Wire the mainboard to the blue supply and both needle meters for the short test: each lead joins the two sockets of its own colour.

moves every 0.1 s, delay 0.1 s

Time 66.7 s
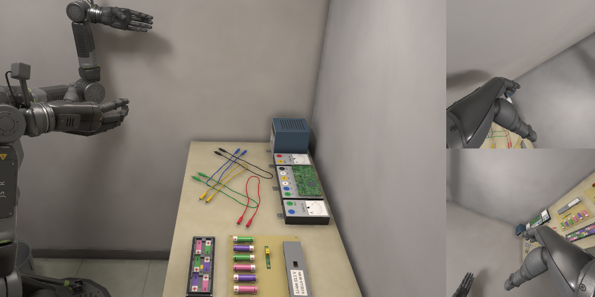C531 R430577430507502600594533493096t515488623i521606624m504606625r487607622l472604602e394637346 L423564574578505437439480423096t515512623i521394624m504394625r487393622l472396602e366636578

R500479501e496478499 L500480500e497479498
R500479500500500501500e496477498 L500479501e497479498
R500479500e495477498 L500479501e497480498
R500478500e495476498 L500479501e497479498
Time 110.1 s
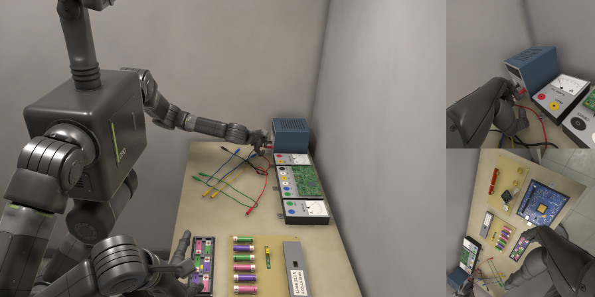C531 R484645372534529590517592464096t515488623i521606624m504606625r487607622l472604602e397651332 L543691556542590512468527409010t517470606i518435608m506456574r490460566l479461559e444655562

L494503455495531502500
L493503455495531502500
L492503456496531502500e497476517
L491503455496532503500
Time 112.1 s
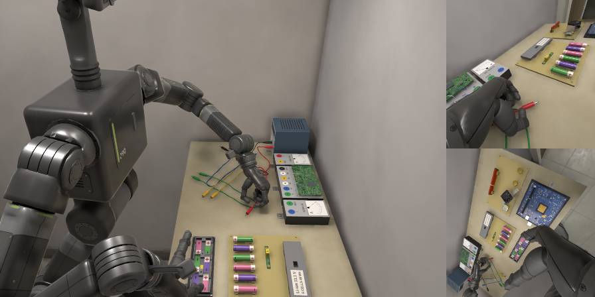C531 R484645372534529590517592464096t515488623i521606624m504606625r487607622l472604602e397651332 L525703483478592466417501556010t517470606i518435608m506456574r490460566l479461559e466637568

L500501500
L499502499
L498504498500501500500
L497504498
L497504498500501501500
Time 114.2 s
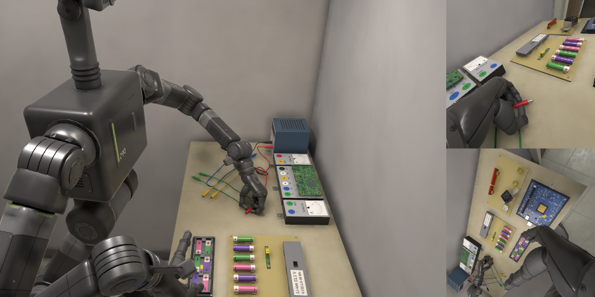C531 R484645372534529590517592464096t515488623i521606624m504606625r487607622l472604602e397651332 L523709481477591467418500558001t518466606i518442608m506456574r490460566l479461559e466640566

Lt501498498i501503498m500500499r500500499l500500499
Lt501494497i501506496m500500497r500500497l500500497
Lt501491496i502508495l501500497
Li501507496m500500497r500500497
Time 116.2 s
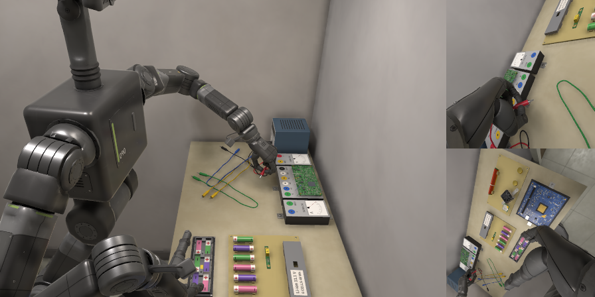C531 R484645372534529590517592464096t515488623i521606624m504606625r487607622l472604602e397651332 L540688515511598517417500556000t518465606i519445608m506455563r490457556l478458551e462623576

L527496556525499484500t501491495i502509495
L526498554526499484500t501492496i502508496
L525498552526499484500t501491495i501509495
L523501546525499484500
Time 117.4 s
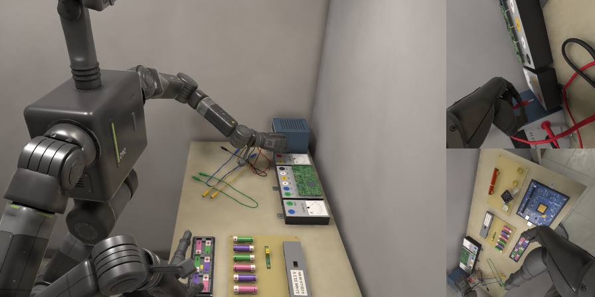C531 R484645372534529590517592464096t515488623i521606624m504606625r487607622l472604602e397651332 L561687558548541578415500552000t518465606i519445608m506455563r490457556l478458551e460631574

hold
hold
L500505500504500499500
L499509500507500497500
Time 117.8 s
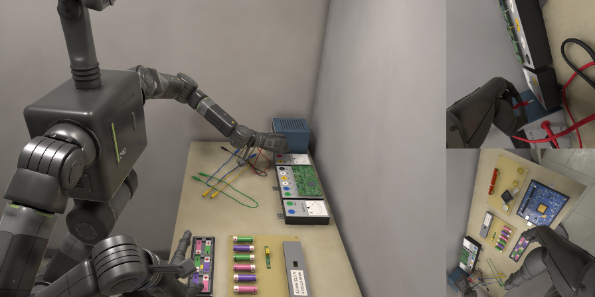C531 R484645372534529589517592464096t515488623i521606624m504606625r487607622l472604602e397651332 L561687558548541578415500552000t518465606i519445608m506455563r490457556l478458551e460631574

L499511499
L500506499
L501504500
L500504499
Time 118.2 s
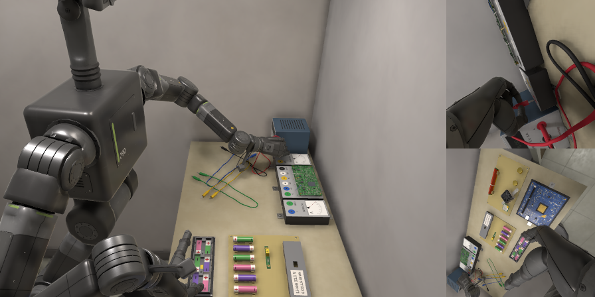C531 R484645372534529590517592464096t515488623i521606624m504606625r487607622l472604602e397651332 L561690559549534580415499552000t518465606i519445608m506455563r490457556l478458551e460634572

L500504499
L500504499
hold
hold
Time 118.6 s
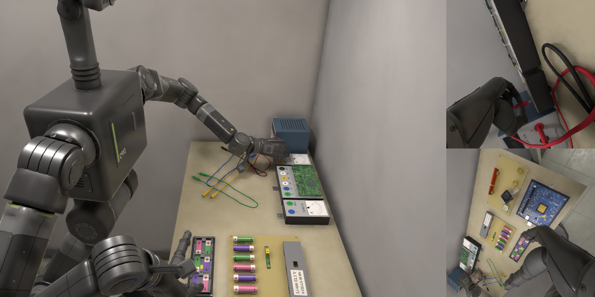C531 R484645372534529590517592464096t515488623i521606624m504606625r487607622l472604602e397651332 L561691558549535580415499552000t518465606i519445608m506455563r490457556l478458551e461635572

Lt501495498i501505497
Lt501494498i501506497
Lt501493497
L500501501t502489495i502510494
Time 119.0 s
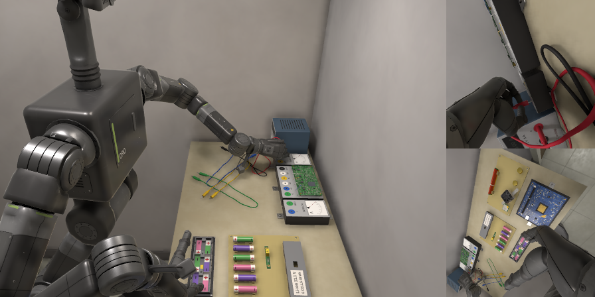C531 R484645372534529590517592464096t515488623i521606624m504606625r487607622l472604602e397651332 L561692558549535580415499552000t518465606i519445608m506455563r490457556l478458551e461635572

L500503501t502485492i503514491
L500505501t502487493i501513492
L499506500t502486492i501515490
L499506500t503485491i503515489
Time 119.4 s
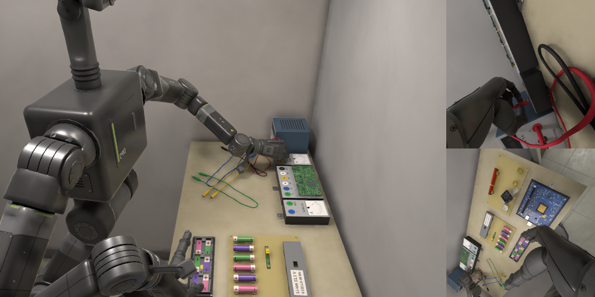C531 R484645372534529590517592464096t515488623i521606624m504606625r487607622l472604602e397651332 L561692559549534580415499552000t517464606i519445608m506455563r490457556l478458551e461636572

L499506500t503483490i504517488
L499507500
L499508500
L498508500
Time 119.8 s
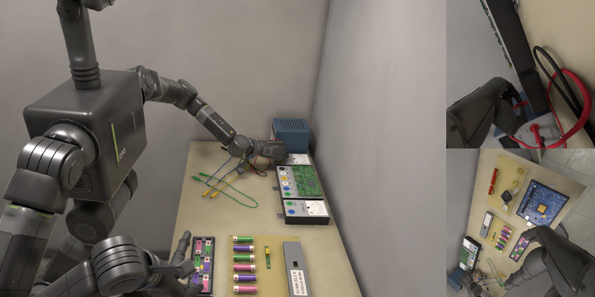C531 R484645372534529590517592464096t515488623i521606624m504606625r487607622l472604602e397651332 L560694559549534580415500552000t518464606i519445608m506455563r490457556l478458551e460636571

L497509500
L497511500
L496512501
L501500501500500500500
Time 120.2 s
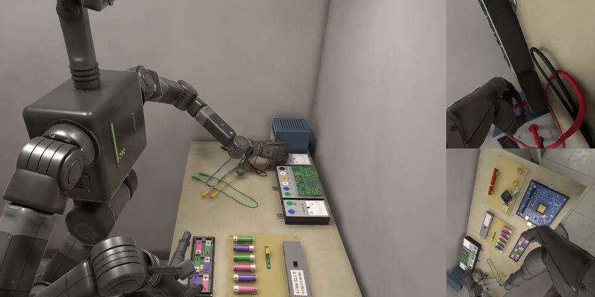C531 R484645371534529590517592464096t515488623i521606624m504606625r487607622l472604602e397651332 L560694559549534580415500552000t517463606i518444608m506455563r490457556l478458551e460637571

L501500500500500501500
hold
hold
hold
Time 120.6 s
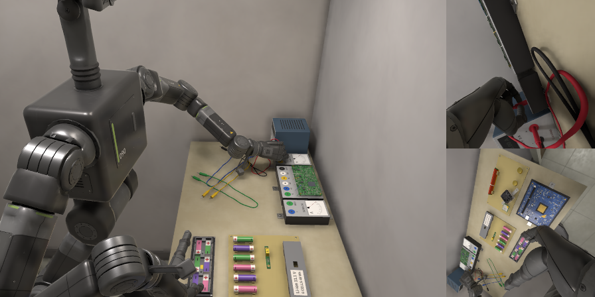C531 R484645372534529590517592464096t515488623i521606624m504606625r487607622l472604602e397651332 L560694559549534580415500552000t517463606i519444608m506455563r490457556l478458551e460637571

hold
L500499500500500501500
L501497500t502487493i503513492
Lt500496498i501505498
L501497500t500501500i500499500
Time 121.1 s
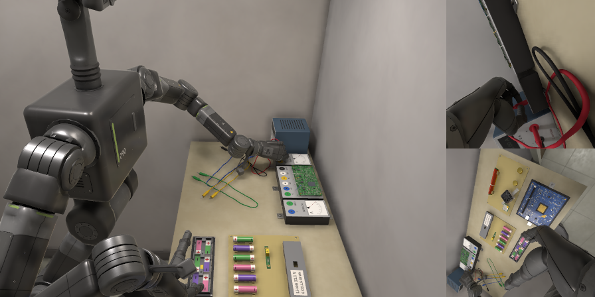C531 R484645372534529590517592464096t515488623i521606624m504606625r487607622l472604602e397651332 L560694559549534580415499552000t518463606i519444608m506455563r490457556l478458551e460636571

Lt500501500
Lt500502500i500498500
L501498500t499503501i499498500
Lt499506499i499493499m500501502r500501501l500501501
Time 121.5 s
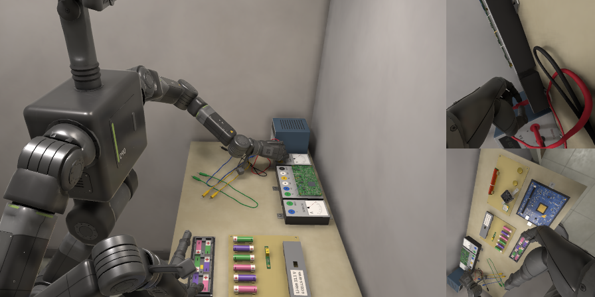C531 R484645372534529590517592464096t515488623i521606624m504606625r487607622l472604602e397651332 L560693559549534580415499552002t518466606i518442609m506455563r490457556l478458551e460636571

Lt499507500i499493499m500501505r500501504l500500503
Lt500503500m500502507l500501504
Li500499500m500501507r500501507l501502506
Lm500500506
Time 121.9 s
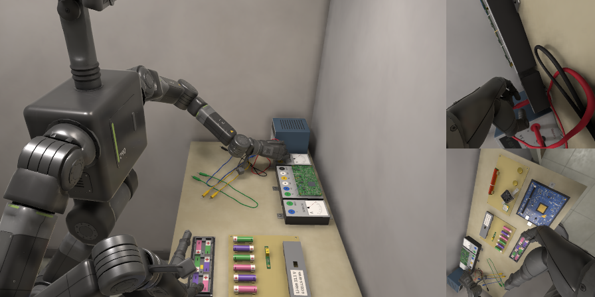C531 R484645372534529590517592464096t515488623i521606624m504606625r487607622l472604602e397651332 L560693559549534580415499552011t517472606i517435608m506456568r490458559l478459554e460636571

L499500498t500499500r500501505l500500502
L498499496r500500502l500500502
L495497493r500500501
L491494491m500500501
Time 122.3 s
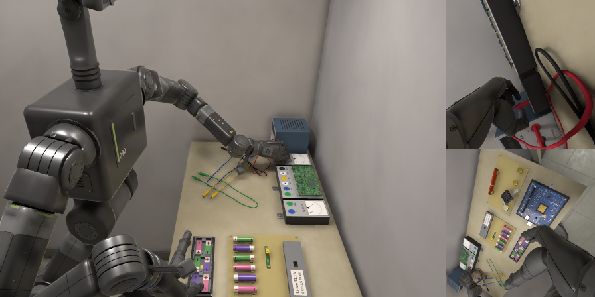C531 R484645372534529590517592464096t515488623i521606624m504606625r487607622l472604602e397651332 L560693558549534580415499552009t517470607i518435608m506457573r490460565l478460558e460636571

L484489488497500502500l501501501
L477486484493500505500
L470486479487501510500
L464490475481501514500
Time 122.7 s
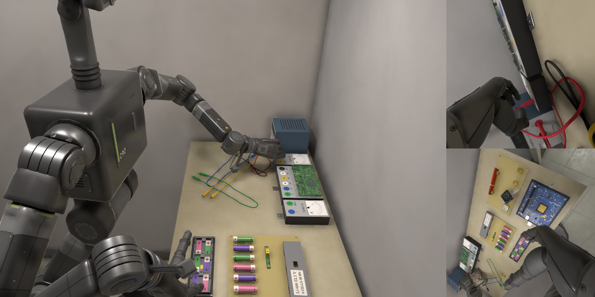C531 R484645372534529590517592464096t515488623i521606624m504606625r487607622l472604602e397651332 L553689552547541578415499552009t517470607i518435608m506457574r490460566l479461560e458633574

L460496472477501516500
L459501470476500517500
L460505470476500518500
L460506470475500519500
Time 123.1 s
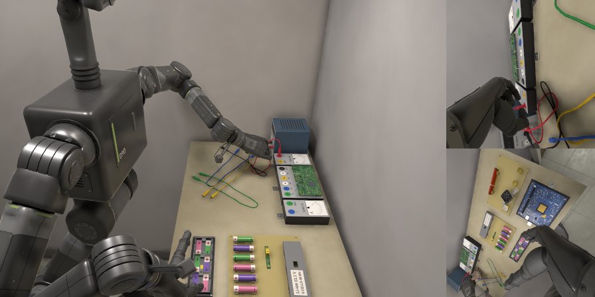C531 R484645372534529590517592464096t515488623i521606624m504606625r487607622l472604602e397651332 L537689541536571561416497554009t517470607i518435608m506457574r490460566l479461560e454621580

L461506470475500519500
L461505470475500518500
L461505470476500518500
L461506471476500519500
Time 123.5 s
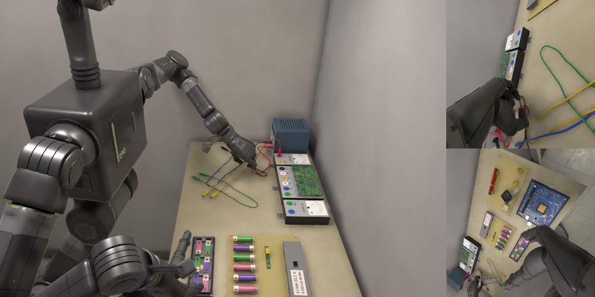C531 R484645372534529590517592464096t515488623i521606624m504606625r487607622l472604602e397651332 L520692528516593533417494556009t517470607i518435608m506457574r490460566l479461560e451611582

L460508470476499519500
L461510470476499519500
L464514472476499520500
L470516475477499519500
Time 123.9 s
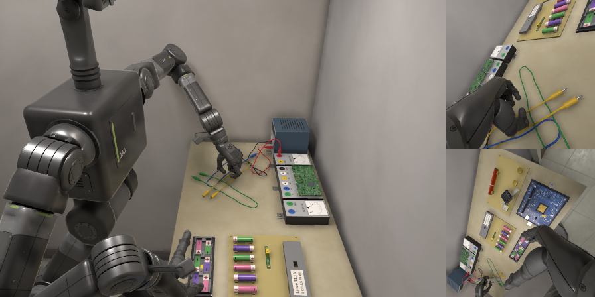C531 R484645372534529590517592464096t515488623i521606624m504606625r487607622l472604602e397651332 L503696515491600502419491558009t517470607i518435608m506457574r490460566l479461560e450605583

L478517481480499517500
L486515487483499514500
L493512492489499509500
L498507496494499504500
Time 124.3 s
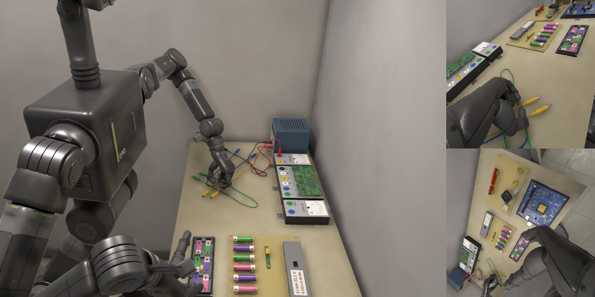C531 R484645372534529590517592464096t515488623i521606624m504606625r487607622l472604602e397651332 L494702508470593477421489560009t517470607i518435608m506457574r490460566l479461560e450609583

hold
hold
hold
L500500499501500501500
L500502497501500502500
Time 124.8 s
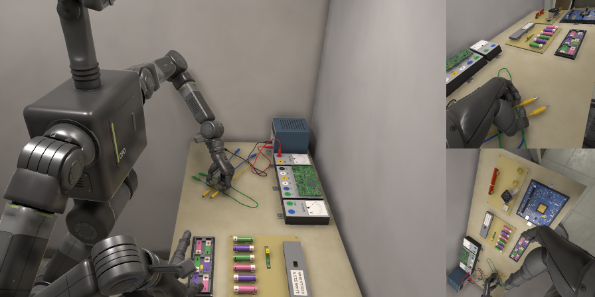C531 R484645372534529590517592464096t515488623i521606624m504606625r487607622l472604602e397651332 L493703507468591474420489560009t517470607i518435608m506457574r490460566l479461560e450611583

L501502495501500502500
L501503495501500502500
L501502495501499502500
L500503495501499502500
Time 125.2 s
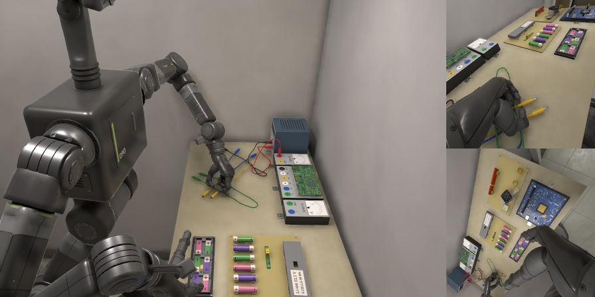C531 R484645372534529589517592464096t515488623i521606624m504606625r487607622l472604602e397651332 L493704506466591475421487559009t517470607i518435608m506457574r490460566l479461560e451613582

L501502495501500502500
L500502495501500503500
L500503496
L499504496
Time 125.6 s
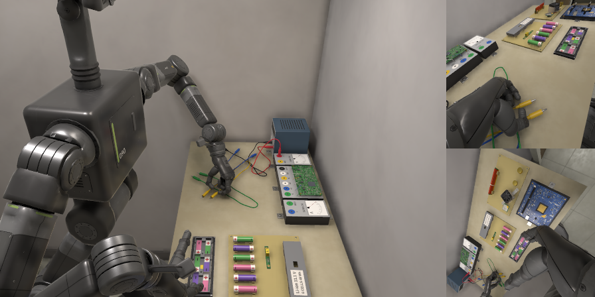C531 R484645372534529590517592464096t515488623i521606624m504606625r487607622l472604602e397651332 L493705504464590476421483559009t517470607i518435608m506457574r490460566l479461560e451616582

L499505497
L499505497
L499505497
L499506498
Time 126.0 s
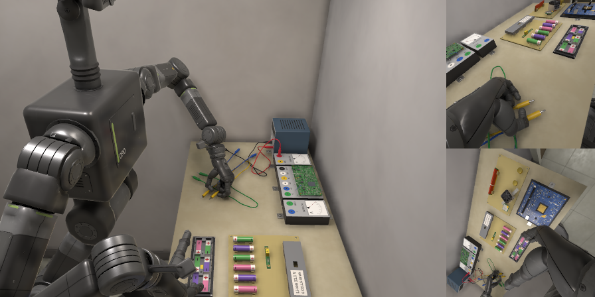C531 R484645372534529590517592464096t515488623i521606624m504606625r487607622l472604602e397651332 L492707503463590476421483558009t517470607i518435608m506457574r490460566l479461560e452618581

L499506499
L500504499
L500499500
hold
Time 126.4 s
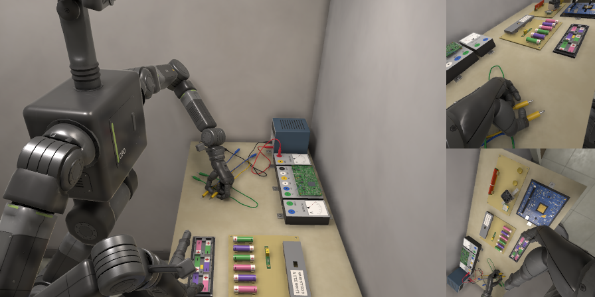C531 R484645372534529590517592464096t515488623i521606624m504606625r487607622l472604602e397651332 L492709502463590476421483558008t517470607i518437607m506457574r490460566l479461560e452620581

hold
hold
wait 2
Lt500496500i500504501
Lt500495500i500505500
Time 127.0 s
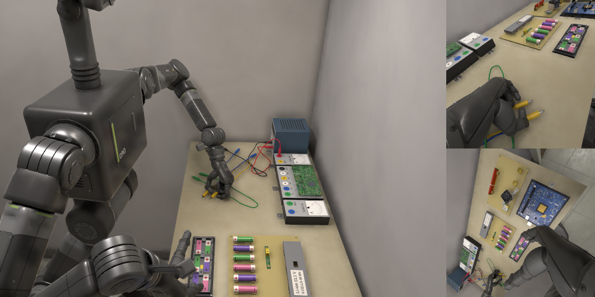C531 R484645372534529590517592464096t515488623i521606624m504606625r487607622l472604602e397651332 L492708502463590476421483558009t517470607i518436608m506457574r490460566l479461560e452619581

L500501500i500505500
Li501506500
Li501505500
Lt500499500i501505500
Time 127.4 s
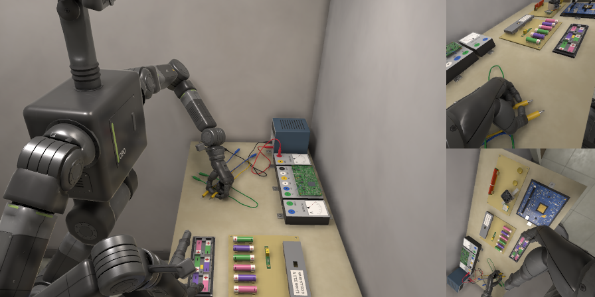C531 R484645372534529590517592464096t515488623i521606624m504606625r487607622l472604602e397651332 L492708502463590476421483558001t517465607i518442608m506457574r490460566l479461560e452619581

Lt500502499i500501499
Lt500498498i500503498m500500499r500500499l500500499
Lm500500497r500500497l500500498
Lt501496498i501503498l501500497
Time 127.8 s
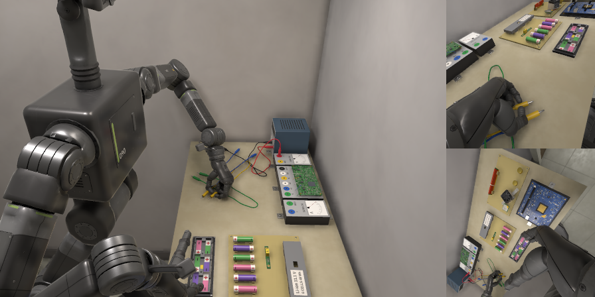C531 R484645372534529590517592464096t515488623i521606624m504606625r487607622l472604602e397651332 L492709502463590476421483558000t517466606i519444608m506457574r490460565l479461559e452619581

Lt501495498i501504498m500500497r500500497
Li501505498m500500497r500500497l501500497
Lt500496498i500504498m500500497
Lm500500497r500500497l500500498
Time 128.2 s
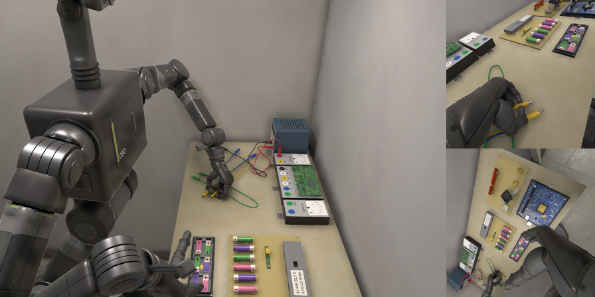C531 R484645372534529590517592464096t515488623i521606624m504606625r487607622l472604602e397651332 L492709502463590476421483558000t518466606i519445608m506457570r490460561l479461556e452619581

Lm500500497l500499498
Lm500500497r500499498
L501496501
L502492501501500500500m500499498r500499498l500499498
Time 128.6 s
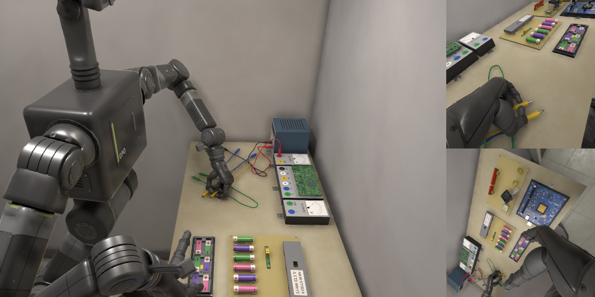C531 R484645372534529590517592464096t515488623i521606624m504606625r487607622l472604602e397651332 L492709502463590476421483558000t518466606i519444608m506457566r490459559l479460554e452619581

L507483503503500498500
L513475506505501496500
L522468513509502492500r499499499l500499499
L530466519514502488500
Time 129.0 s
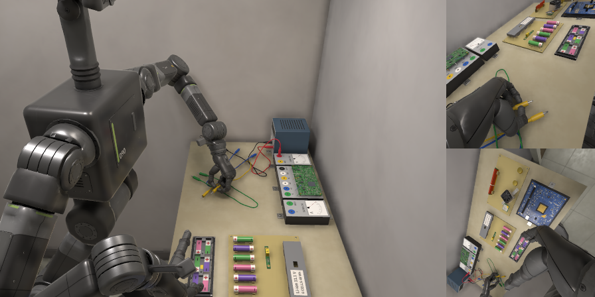C531 R484645372534529590517592464096t515488623i521606624m504606625r487607622l472604602e397651332 L494703504465591480421483558000t518465606i519444608m506456564r490459557l478459552e452615582

L538469524518502484500
L544473527521502482500
L549480530522503481500
L550486531523502481500i501505498m500500499r500499500
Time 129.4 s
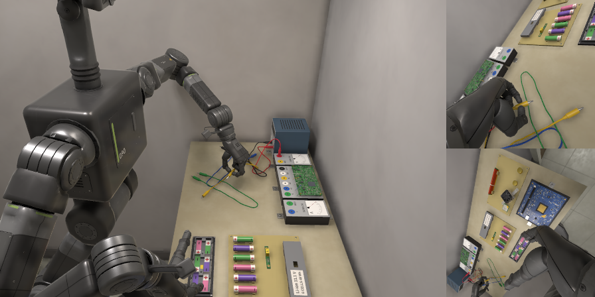C531 R484645372534529590517592464096t515488623i521606624m504606625r487607622l472604602e397651332 L511690515487599506419486557001t518465606i519444608m506456564r490458557l478458551e452609583

L550491532523502481500t500495498i501506497
L551493532523501480500t500494497i501507496
L551496533523501481500t501492497i502508496
L550497532523501481500t501491496i502508495m500499499r500500499
